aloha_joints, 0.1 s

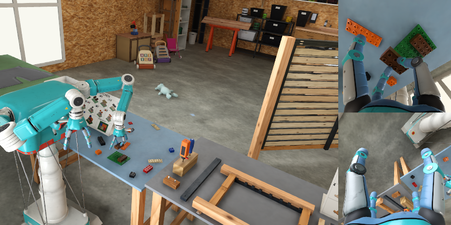R joints 97 45 -51 87 102 -115 -23, 459 -155 422, 0 0 -100, 0 100 0, 126, tips 0 -73 123, 72 0 123, 0 72 123, -72 0 123. L joints 72 80 -97 131 -107 62 65, 319 324 88, 0 0 -100, 100 -8 0, 18, tips 0 16 123, 76 0 121, 0 -16 123, -84 0 118. Torso joints 432. Base. Camera 1265 -874 1129, -39 80 -45, 87 49 10
[1.261, 1.404, -1.687, 2.292, -1.863, 1.083, 1.133, 0.14, 0.000, 0.016, 0.123, 0.076, 0.000, 0.121, 0.000, -0.016, 0.123, -0.084, 0.000, 0.118, 1.685, 0.788, -0.898, 1.520, 1.780, -2.014, -0.399, 1.00, 0.000, -0.073, 0.123, 0.072, 0.000, 0.123, 0.000, 0.072, 0.123, -0.072, 0.000, 0.123, 0.432, 0.000, 0.000, 0.000]

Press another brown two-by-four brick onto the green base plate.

[1.249, 1.294, -1.673, 2.286, -1.905, 1.114, 1.269, 0.03, 0.000, 0.007, 0.118, 0.076, 0.000, 0.121, 0.000, -0.002, 0.116, -0.085, 0.000, 0.118, 1.682, 0.788, -0.899, 1.522, 1.779, -2.012, -0.399, 1.00, 0.000, -0.073, 0.123, 0.072, 0.000, 0.123, 0.000, 0.072, 0.123, -0.072, 0.000, 0.123, 0.432, 0.000, 0.000, 0.000]
